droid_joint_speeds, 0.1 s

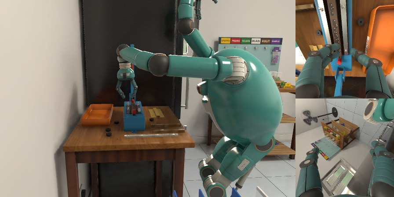R joints 160 -4 41 79 2 115 26, 120 -243 624, -49 -50 -71, 70 26 -66, 126, tips 0 -75 146, 12 74 147, -12 74 147. L joints 112 43 -65 74 -86 102 59, 568 78 135, -7 -1 -100, 100 4 -7, 26, tips 0 22 146, 12 -21 147, -12 -21 147. Torso joints 393. Base. Camera 386 1253 381, 6 -97 -21, -100 -7 1

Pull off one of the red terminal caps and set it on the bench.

[0.00, 0.00, 0.00, 0.00, 0.00, 0.01, 0.00, 0.00, 0.000, 0.000, 0.000, 0.000, 0.000, 0.000, 0.000, 0.000, 0.000, 0.16, -0.44, -0.06, -0.21, 0.03, -0.04, 0.55, 0.80, 0.000, 0.000, 0.000, 0.000, 0.000, 0.000, 0.000, 0.000, 0.000, 0.000, 0.000, 0.000, 0.00]
